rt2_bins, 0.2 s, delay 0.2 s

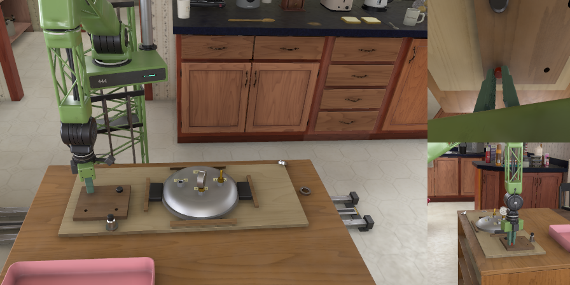R 675 -196 35, 0 0 -100, 100 -3 0, 13. Base. Camera 1705 -204 889, -76 34 -55, 38 93 4

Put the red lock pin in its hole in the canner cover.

0 133 150 149 128 128 137 255 128 128 128
